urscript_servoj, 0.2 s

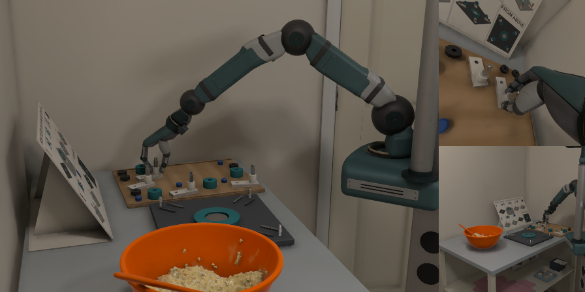R joints -19 46 83 14 0, 700 241 40, 0 0 -100, 94 33 0, 17, tips 15 31 125, 24 63 125, 6 62 125. Torso joints 609. Base. Camera -313 1590 606, 48 -83 -28, -86 -50 0
servoj([-0.3378, 0.8031, 1.4466, 0.2457, 0.0020])
rq_move(210)
set_thumb([0.015, 0.031, 0.125])
set_index([0.024, 0.063, 0.125])
set_middle([0.006, 0.062, 0.125])
set_torso([0.609])
set_base([0.000, 0.000, 0.0000])

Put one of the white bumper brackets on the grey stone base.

rq_move(249)
set_thumb([0.015, 0.033, 0.124])
set_index([0.024, 0.061, 0.125])
set_middle([0.006, 0.062, 0.124])
set_base([0.000, 0.000, 0.0005])
